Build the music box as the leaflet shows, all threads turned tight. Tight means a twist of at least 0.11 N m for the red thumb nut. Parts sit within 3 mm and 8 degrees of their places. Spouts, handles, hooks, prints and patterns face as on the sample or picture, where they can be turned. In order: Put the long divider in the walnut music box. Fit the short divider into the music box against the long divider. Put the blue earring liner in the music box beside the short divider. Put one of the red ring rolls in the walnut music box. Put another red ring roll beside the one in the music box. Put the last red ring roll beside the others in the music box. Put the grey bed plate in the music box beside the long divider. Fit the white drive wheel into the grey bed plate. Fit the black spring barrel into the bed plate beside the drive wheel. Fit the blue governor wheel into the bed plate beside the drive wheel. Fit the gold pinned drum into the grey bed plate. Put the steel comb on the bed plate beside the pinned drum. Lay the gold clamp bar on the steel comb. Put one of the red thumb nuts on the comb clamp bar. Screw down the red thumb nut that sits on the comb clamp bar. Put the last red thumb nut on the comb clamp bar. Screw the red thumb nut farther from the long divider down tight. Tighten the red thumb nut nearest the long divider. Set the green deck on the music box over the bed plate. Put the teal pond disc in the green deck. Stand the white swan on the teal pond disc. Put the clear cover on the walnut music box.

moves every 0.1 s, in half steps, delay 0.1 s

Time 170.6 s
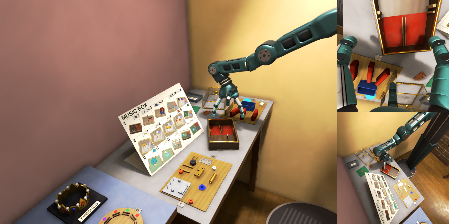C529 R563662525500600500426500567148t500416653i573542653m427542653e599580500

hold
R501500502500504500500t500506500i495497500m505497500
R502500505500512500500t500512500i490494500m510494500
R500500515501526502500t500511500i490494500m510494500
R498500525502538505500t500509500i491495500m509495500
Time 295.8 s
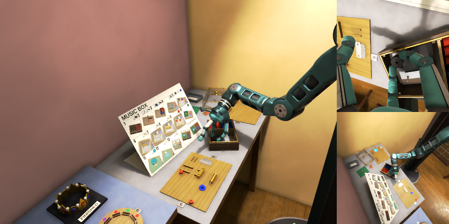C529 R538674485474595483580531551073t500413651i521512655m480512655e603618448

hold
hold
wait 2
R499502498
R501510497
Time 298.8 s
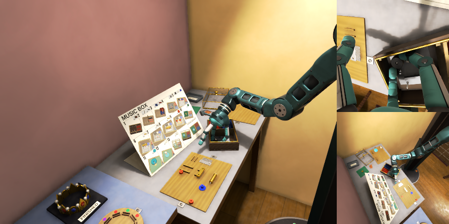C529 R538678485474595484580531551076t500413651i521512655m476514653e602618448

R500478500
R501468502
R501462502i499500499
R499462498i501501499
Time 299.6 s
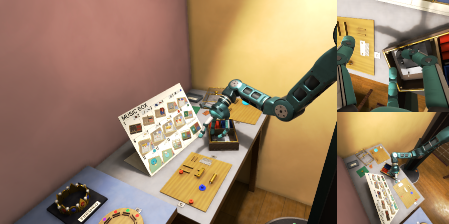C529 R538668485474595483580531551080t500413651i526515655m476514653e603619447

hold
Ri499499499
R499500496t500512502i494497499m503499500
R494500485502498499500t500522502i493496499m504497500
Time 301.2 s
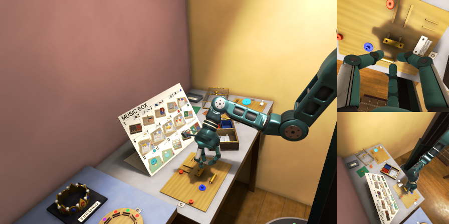C529 R520669431495600497569506572024t500475653i516509652m485509653e596624423

R471514421505490492500t500502499i495497498m505497498
R480512441504494494500t500502500i499500500m500500499
R489508464501496497500t500502500m501499500
R494504485t500506498i497498498m503498498
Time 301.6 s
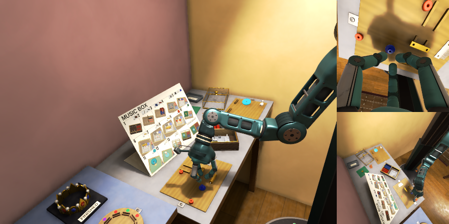C529 R516672418500600500565500576019t500479652i514508652m486508652e591622419

R499500496t500502500i501501501m498501501
Rt500501500i499499500m501500500
Rt500503499i496498498m503498498
R500502500t500499500i501500500m499500500
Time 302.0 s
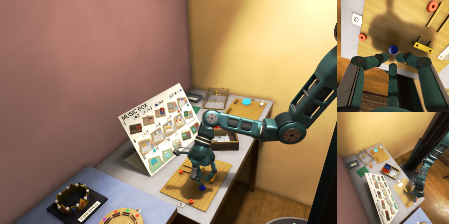C529 R515672418500600500565500576015t500482652i513507651m488507651e591622419

R500512500t500500501i503502501m497502501
R500524500i504502502
R501536502
R501544502
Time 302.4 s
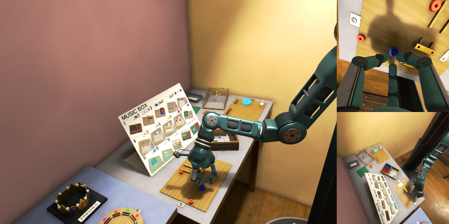C529 R515676418500600500565500576018t500482653i515509652m485509652e591622419

R500538500
R500524500
hold
hold
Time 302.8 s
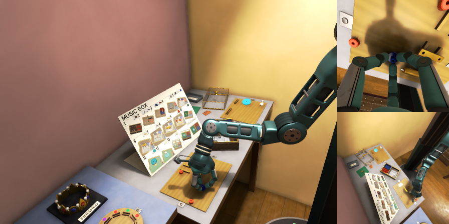C529 R515682418500600500565500576019t500482653i515509652m485509652e592622419

hold
Rt500506500i496498500m504498500
hold
Rt500506500i496498500m504498500
Rt500506500i496498500m504498500
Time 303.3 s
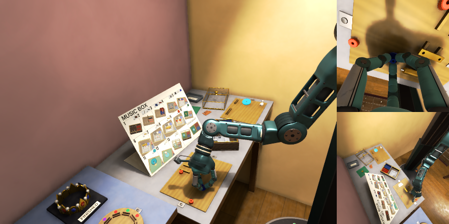C529 R515682418500600500565500576010t500488653i512507653m488507652e592622419

Rt500504500i496497500m504497500
Rt500503498i496498498m504498498
Rt500506496i492496495m508496495
R500502500t500509494i488493492m512493492
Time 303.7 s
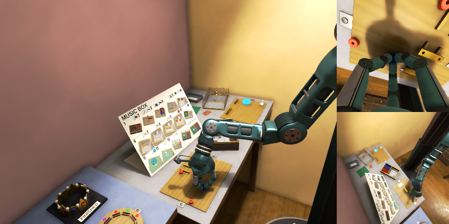C529 R515682418500600500565500576008t500489653i511506653m489506653e592622419

R500500500i489494493m511494493
R500494500t500508496
R500484500
R500472500
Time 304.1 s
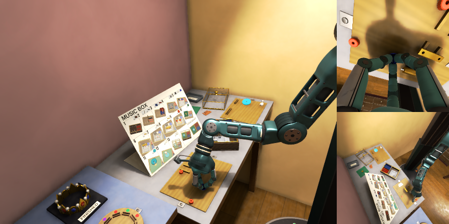C529 R515680418500600500565500576007t500490652i510506652m489506652e592622419

R500462500
R500456500
R500460500
R500470500
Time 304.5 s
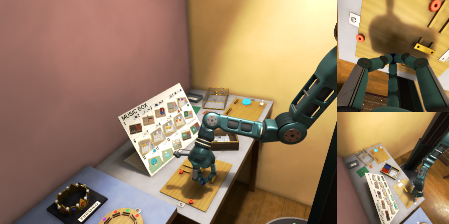C529 R515672418500600500565501576007t500490652i510506652m489506652e591622419

R500482500
hold
hold
hold
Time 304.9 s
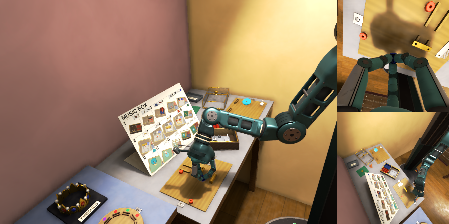C529 R515670418500600500565500576007t500490652i510506652m489506652e591622419

R505498513502498499500
R510496533
R518492559500498500500
R526490582500496500500
R533492599
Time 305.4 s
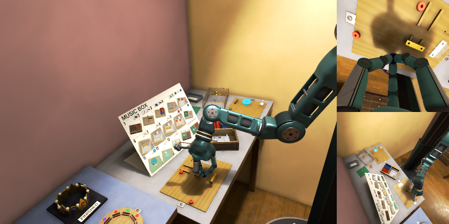C529 R518669427500600500564500577007t500490652i510506652m489506652e592622423

R533492607503496501500
R534494609503494501500
R534496609502494499500
R535498611502496499500
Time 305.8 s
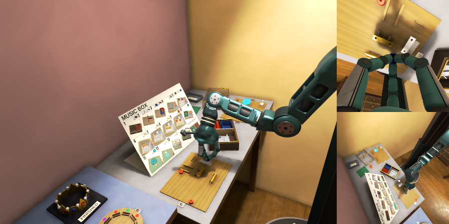C529 R525667449499600501561500579007t500490652i510506652m489506652e593621432

R535500611502496499500
R535500611502494499500
R537498610502494499500
R536500608503496501500
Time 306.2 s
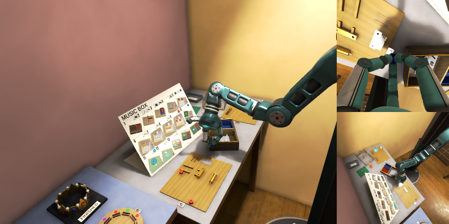C529 R533667473499600502558499581007t500490652i510506652m489506652e592616444

R533504605503496501500
R529512589502496499500
R522520571504496499500
R514528544i490495494
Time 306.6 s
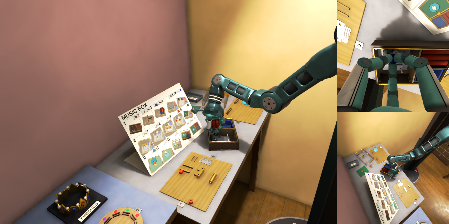C529 R539669493498600502556499583007t500490652i510506652m489506652e591609456

R506528521
R502522506
R501512502
R500506500i489495494m511494494
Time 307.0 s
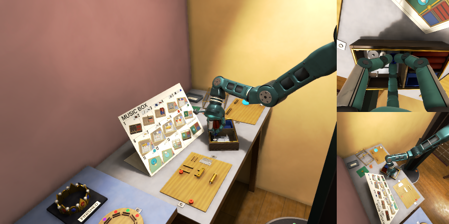C529 R541674498499600503555498583007t500490652i510506652m489506652e591607458

Ri489495494m511494494
Ri489495495m511494494
Ri490495495m511494494
Ri489495494m511494494
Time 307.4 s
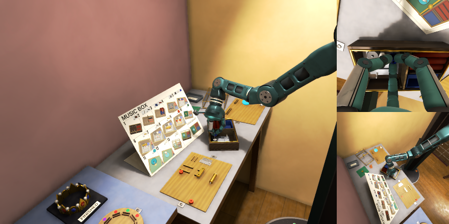C529 R541675498498600504555498583007t500490652i510506652m489506652e591607458

Ri489495494m511494494
R499500498498500501500t500507496i489495494m511494494
R499508498i489495494m511494494
R499516498i489495494m511494494
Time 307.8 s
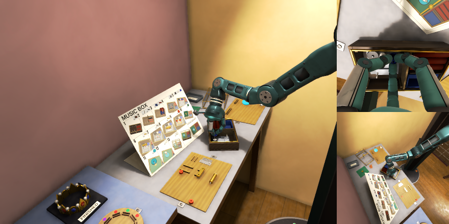C529 R541675497498600503555498583007t500490652i510506652m489506652e590607458

R499518498i489496494m511494494
R500516500i489496494m511494494
Ri490496495m511494494
R497508499i490496495
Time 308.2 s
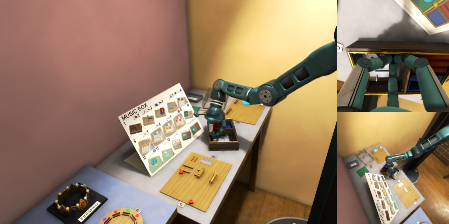C529 R541678497498600503555499583006t500489652i510506651m489506652e590607458

Ri491496495
Ri491497495
Ri491497495
R497502499i491497495
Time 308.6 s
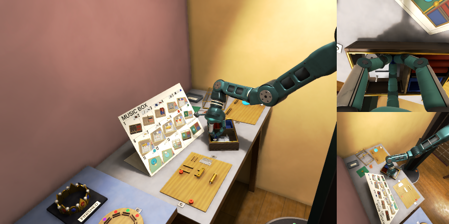C529 R541678497498600503556499583006t500489652i509505651m489506652e591607458

R497496499i491497495m511494493
R498490501i491497495
R498482501i490496495
R500482500i490496496
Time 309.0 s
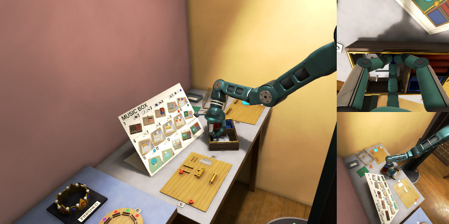C529 R541676497498600503556499583007t500490652i510506651m489506652e591607458

R501488497i490496495m511494494
R502494499i489496495
Ri489496494
Ri489496494
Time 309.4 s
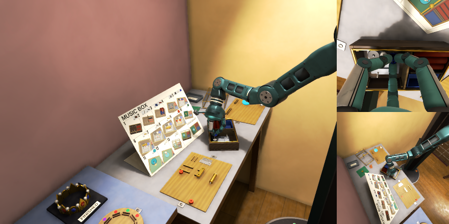C529 R541674497498600503555499583007t500490652i510506652m489506651e591608458

Ri489496494
Ri489496495
R499500498i489496495
R497504499i489496495
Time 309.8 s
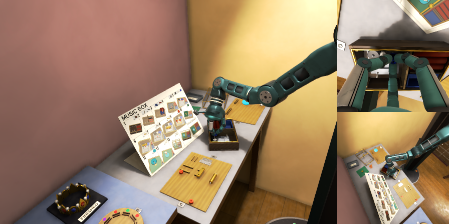C529 R541674497498600503555499583007t500490652i510506652m489506652e591607458

R498514501i489496494
R500520500i489496494
R500518500i489496494
R498512501i490496495
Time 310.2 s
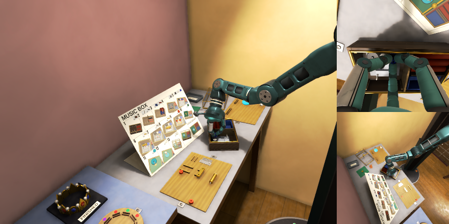C529 R541677497498600503555499583006t500490652i510506652m489506652e590607458

R497510499i490497495
Ri490497495
Ri490497496
Ri491497496
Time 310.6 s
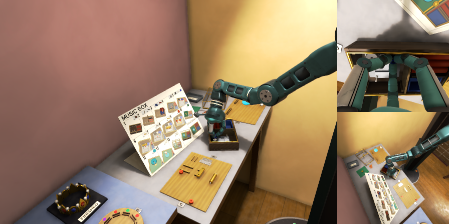C529 R541678497498600503556498583006t500489652i510505651m489506652e591607458

Rt500506498i493498497m509495496
Rt500502500i498499499m503498499
Rt500499500i501500500m499500500
R497506499t500499499i501501499
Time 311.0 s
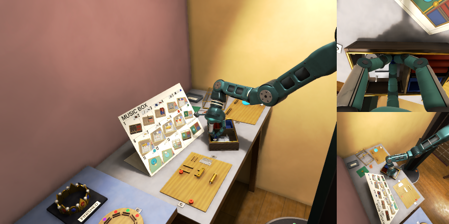C529 R541678497497600503556499583007t500489653i510505652m488507653e591607458

Rt500498499i502501500m499501499
Ri503502500m499501499
hold
Ri504502501
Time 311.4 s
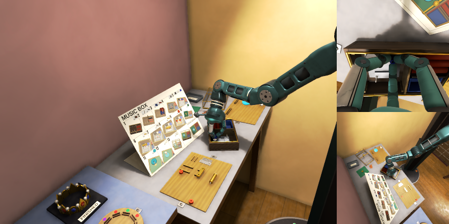C529 R541678497498600504556498583010t500486652i510506651m487508652e591607458

Ri504503501m501500500
R496498500
R496492500i505503502
R496478500i505503502
